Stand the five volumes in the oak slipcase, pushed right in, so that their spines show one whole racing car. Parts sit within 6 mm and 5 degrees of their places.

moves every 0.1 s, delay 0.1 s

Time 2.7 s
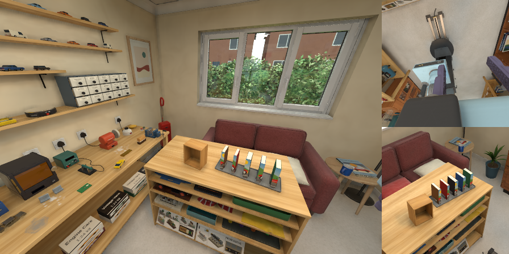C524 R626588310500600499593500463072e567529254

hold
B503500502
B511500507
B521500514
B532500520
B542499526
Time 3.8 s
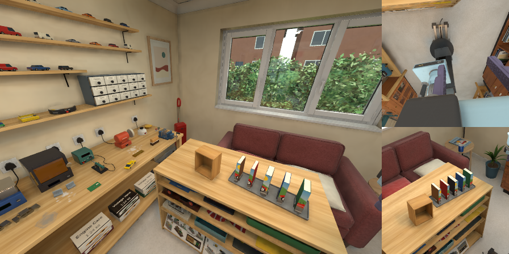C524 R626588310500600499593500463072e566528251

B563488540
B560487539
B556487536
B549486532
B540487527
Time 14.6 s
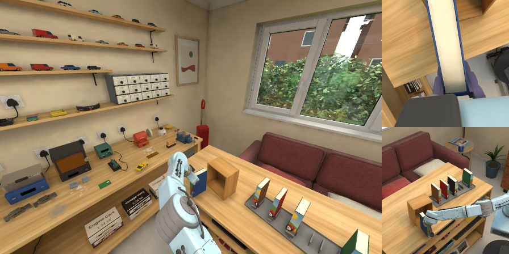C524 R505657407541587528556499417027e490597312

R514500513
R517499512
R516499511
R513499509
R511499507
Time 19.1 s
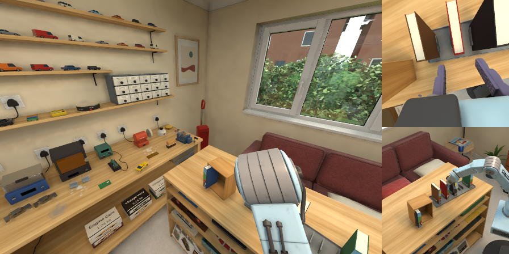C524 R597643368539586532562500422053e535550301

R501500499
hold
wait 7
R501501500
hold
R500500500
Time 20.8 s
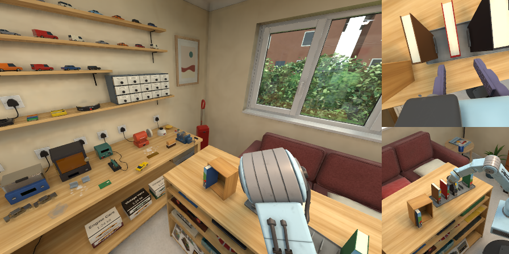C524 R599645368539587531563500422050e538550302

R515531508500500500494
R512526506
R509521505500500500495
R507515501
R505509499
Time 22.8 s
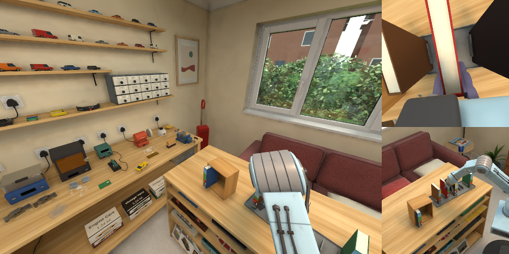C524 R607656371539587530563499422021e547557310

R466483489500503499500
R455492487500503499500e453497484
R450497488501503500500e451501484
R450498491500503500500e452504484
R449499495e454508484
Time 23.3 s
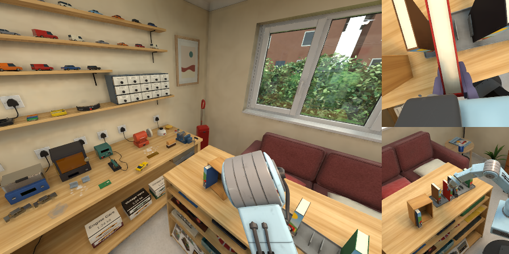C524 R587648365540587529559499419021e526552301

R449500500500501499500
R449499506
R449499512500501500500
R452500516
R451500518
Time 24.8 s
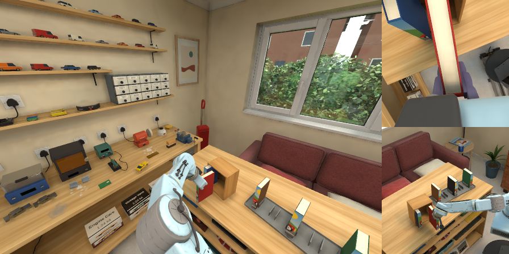C524 R512648392541587527557499418021e485583298

R492499507
hold
hold
R500499500
hold
R500499500
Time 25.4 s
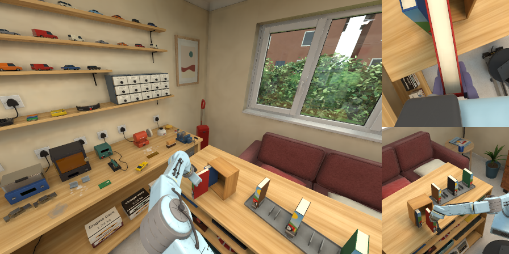C524 R507648395541587528557499418021e485586301

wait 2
R500506504
R499513509500500499500
R499518511
R499518511
R499515509
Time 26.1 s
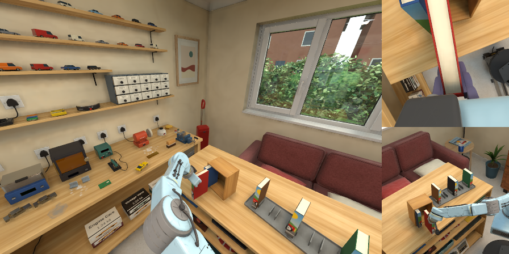C524 R507653399542587527557498418021e485591304

R500511508
R506505509501500499500
R513501511
R517499512
R517499511
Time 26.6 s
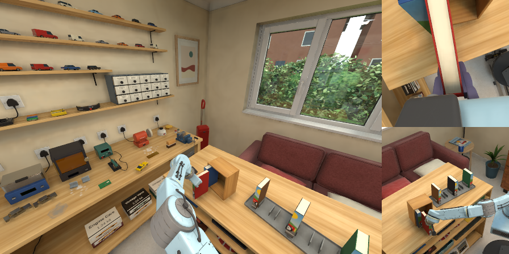C524 R510658404542586528557499418021e488596309

R513499510e507506509
R511500508
R510500507
R511499508
R513499509
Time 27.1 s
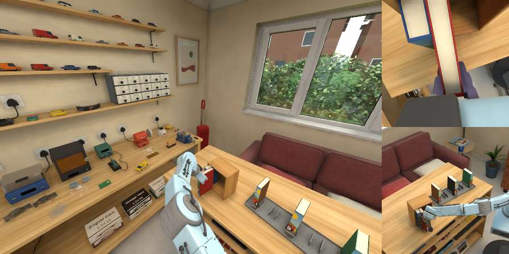C524 R517658409542586528557499418021e493598314

R515499511
R516499512
R515499512
R514500511
R513500510
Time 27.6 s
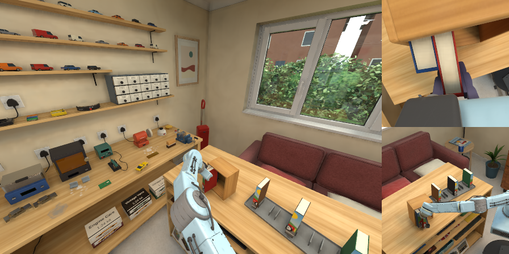C524 R525658415542586528557499418021e499600320

R512501509
R510501508
R506501505
hold
hold
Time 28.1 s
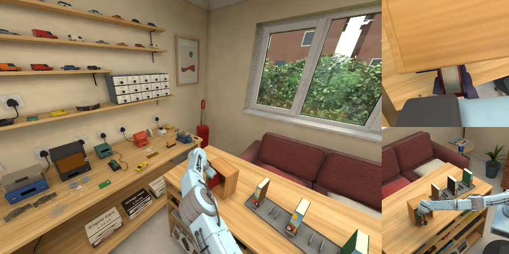C524 R531659419542586528557499418021e505602324

R500499500500500500500
hold
hold
hold
R500499500
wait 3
R500500500500500500514
R500500500500500500513
hold
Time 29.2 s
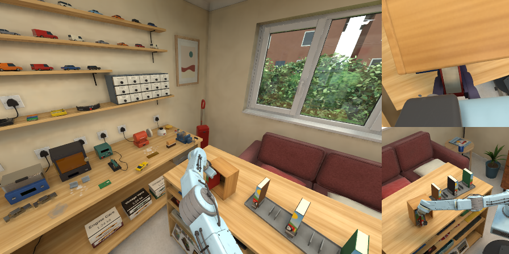C524 R530659419542587528557499418026e505602324

hold
R499498500
R494489498500499499500
R489479495
R488471492
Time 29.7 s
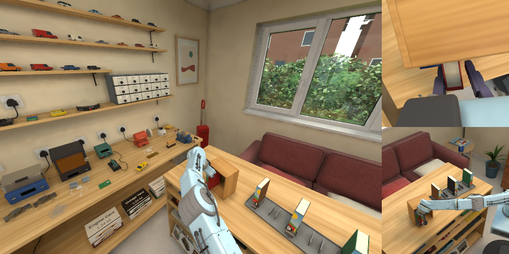C524 R529655419542586528557499418034e504601323

R495467491
R509462487
R523462482499499500503
R535469476
R539480472500499500503
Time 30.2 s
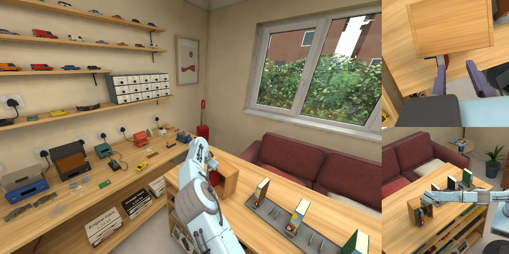C524 R533636411542586528558498419037e503587316

R540491468
R541498464e503469478
R540504464500500500500e504474481
R540506464500500500504
R540506463
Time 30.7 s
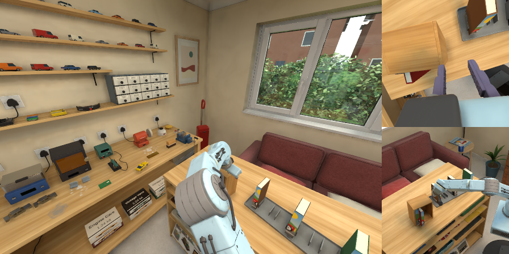C524 R555634392541586529559499420042e505568305

R540506463500500500503
R540505464500499500500
R541504463
R541503464
R541503464500500500505
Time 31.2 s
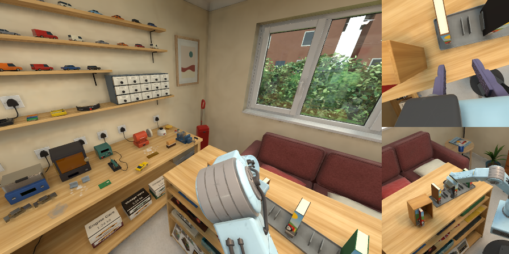C524 R577637372540586530560499420047e516554297

R542503463
R542502463
R540504464
R540504464500499500504
R541504463
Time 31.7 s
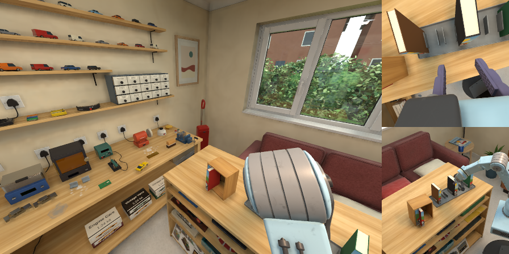C524 R600639351540586530561500421054e534543290

R541504464500500500503
R535504469
R531504472
R529503473500499500500
R527503475
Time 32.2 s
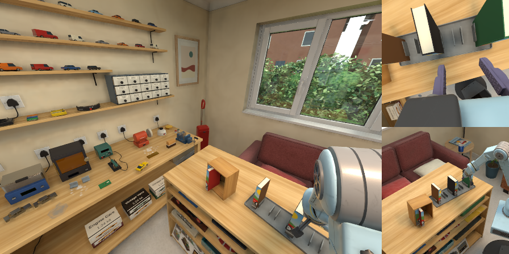C524 R620641333540586531562500422059e556536282

R525502478
R525502478
R525503478
R524503478
R523502480
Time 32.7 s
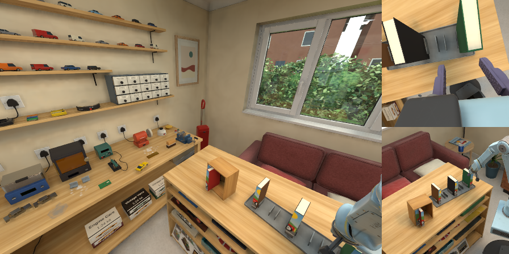C524 R633642321539586532563500422059e572535273

R519501482
R514501487
R507501494
hold
hold
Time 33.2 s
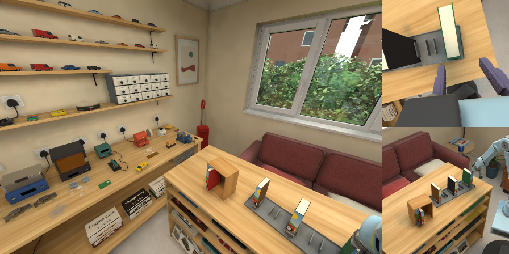C524 R641643314539586532563500422059e581535267

hold
hold
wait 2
R503511506499499500503
R507522511499499500496
R511529512499500501500
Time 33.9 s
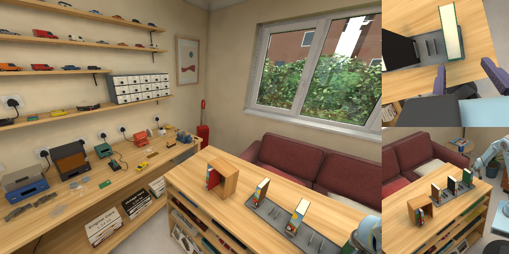C524 R642646316539587531563500423062e583535269

R511529508500500500493
R510525505500500500500
R508520504500500500494
R506513501
R506508499
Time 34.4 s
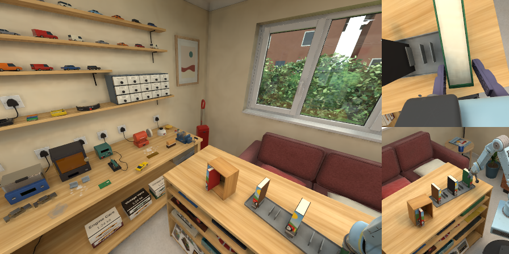C524 R647660320538587531563500423047e595544277

hold
R500501500
hold
R500500499500500500460
R500500500500500500460
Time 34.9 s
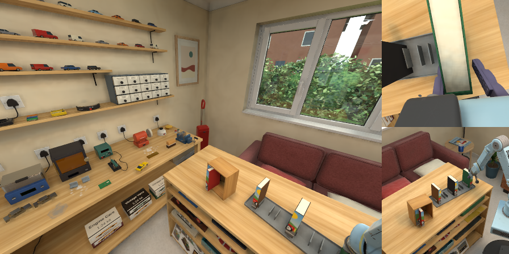C524 R648661319539587531563500423047e598546277

R500500500500500500460
R500500500500500500466
hold
hold
hold
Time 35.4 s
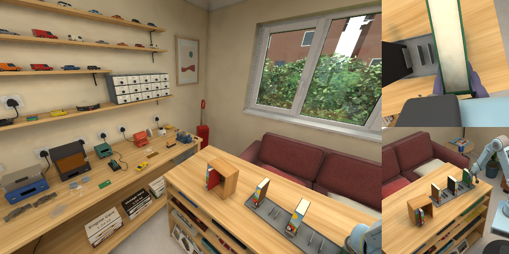C524 R648661319539587531563500423031e598546277

hold
R499487499
R495476498
R486472498
R476475499500501499500
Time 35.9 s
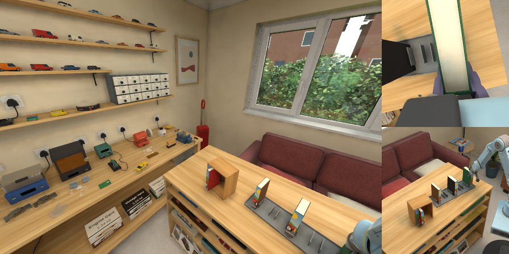C524 R646654319538587531563500422030e594542275

R464484504501501500500
R458493504
R459498505500501500500
R461499507
R462500508500501499500
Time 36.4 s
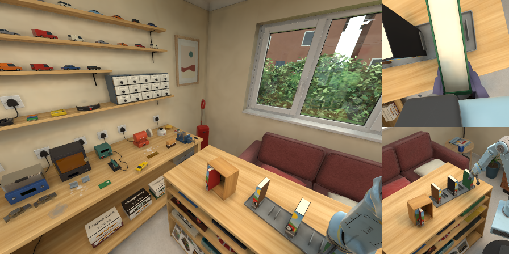C524 R626649320539587530561500421030e575536276

R466499508e471498507
R468499508500501500500e473499505
R469499508e469501506
R469499510e466502507
R470498511
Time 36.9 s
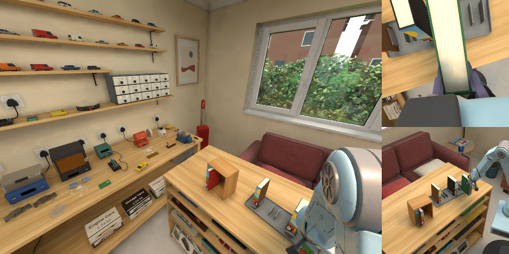C524 R608649325539587529560500420030e558535280

R470498512
R469499513500501499500
R468499515
R467499517
R466499520
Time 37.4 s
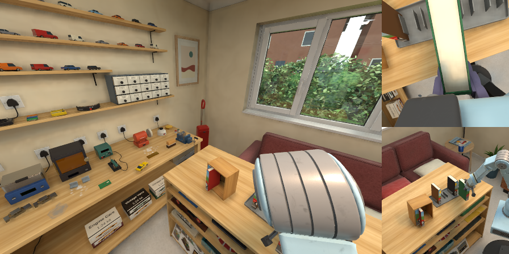C524 R591649332540587528559499419030e535539284

R461499524
R457499528e447524502
R457499530501500500500e451527501
R458499532e451531501
R457499532e456532501
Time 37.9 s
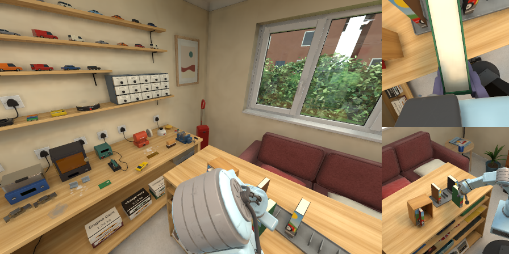C524 R569648347540587528559500419030e507551286

R458499531500500499500e461531500
R457499531
R458499531
R459499530
R458499530
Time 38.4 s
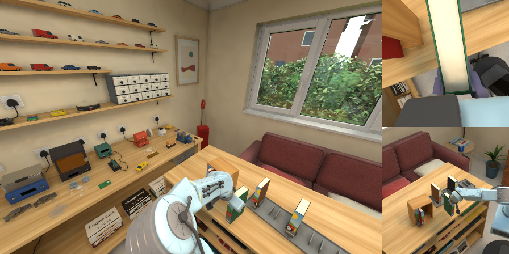C524 R546648364541587528558499419030e487568286

R457499531
R458499531
R458499531
R460499529500501500500e492528512
R465500526
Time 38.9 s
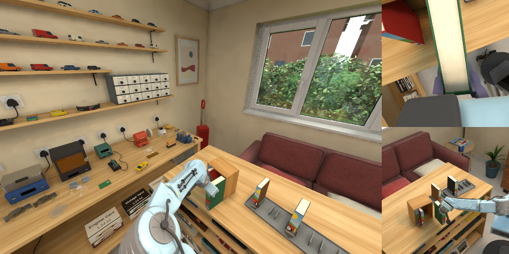C524 R522648382541587528558499418030e479582290

R471500522
R479498516
R487498510
R495499504
hold
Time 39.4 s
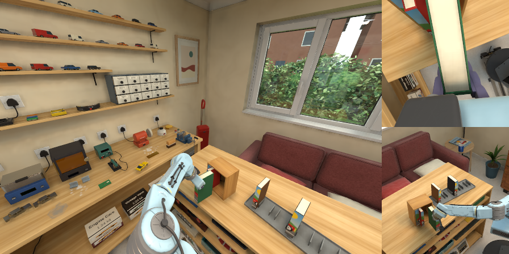C524 R510648391541587527557499418030e478591296

hold
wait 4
R499506505501500499500
R499513509
R498517511500500499500
R499516511500500499500
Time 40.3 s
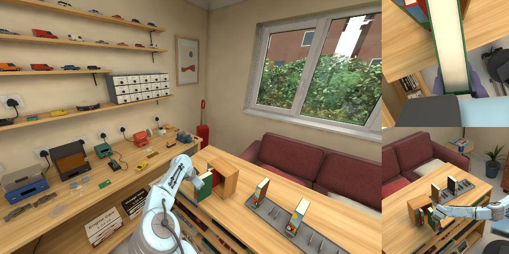C524 R510651393541587528557499418030e478594298

R499515510
R500510508
R506504509501500499500
R513501511
R517499512
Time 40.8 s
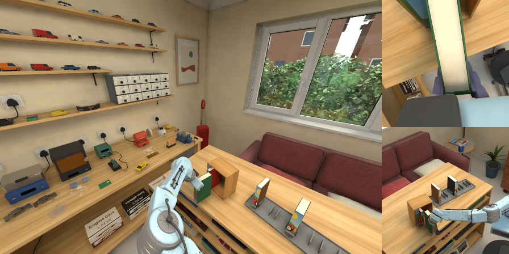C524 R511658398542586528557499418030e480600303

R517498511
R513498510
R511499508
R511499507
R511499507
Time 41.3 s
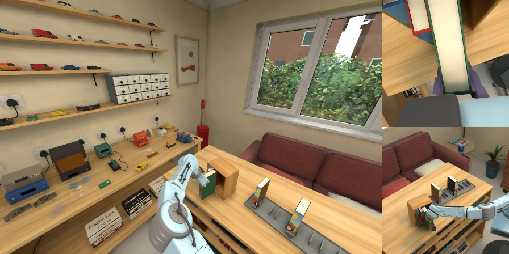C524 R519658404542586528557499418030e485601309

R513499509
R515499511
R516499512
R516499511e511506512
R514499511
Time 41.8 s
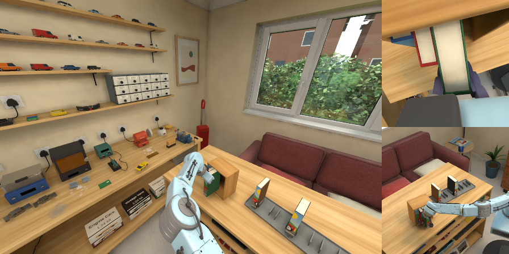C524 R526658410542586528557499418030e492602315

R513500510
R512500509500500499500
R510500508
R506500505
hold
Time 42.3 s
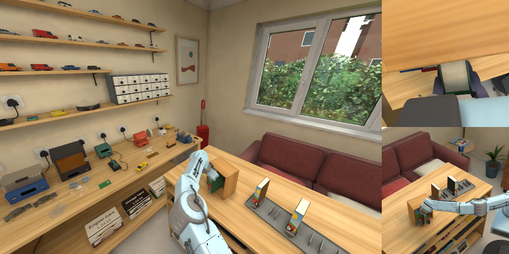C524 R533658415542586528557499418030e497604320

hold
hold
R500499500
hold
hold
hold
R500499500
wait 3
R500500500500500500514
R500500500500500500512
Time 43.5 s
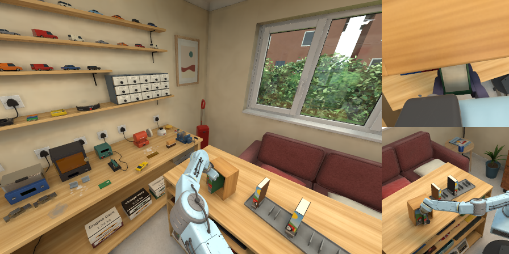C524 R533658415542586528557499418030e497604320

hold
hold
R499498500
R494490499
R489482497
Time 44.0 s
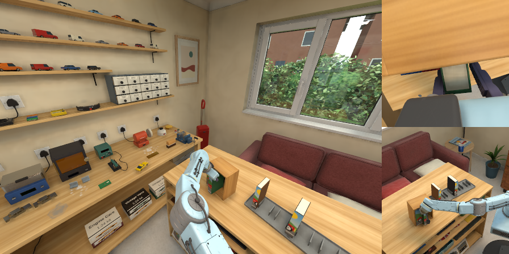C524 R533658415542586528556499417043e498604320

R487475494500499500500
R491470493500499500504
R504466492
R519465491500499500500
R532475485
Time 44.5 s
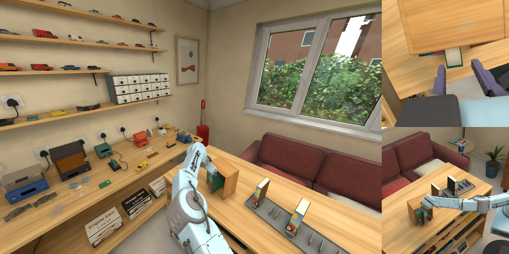C524 R530643412542586528557499418047e496595316

R540486479500499500500e501474487
R542494476500499500500
R544497477500499500504
R546501479500499500500
R546504479500499500506
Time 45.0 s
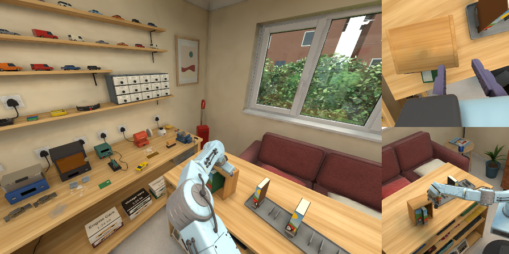C524 R551636401541586530559499420047e499581310

R546507479501499500500
R542509480501499500500e517485500
R539510482500499500500e517489502
R533510485e518490503
R525507488
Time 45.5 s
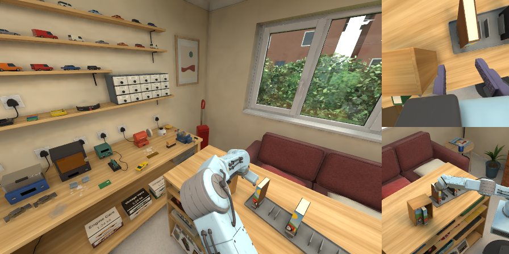C524 R575640389540586531562500421053e509571310

R517505492
R509502496
hold
hold
hold
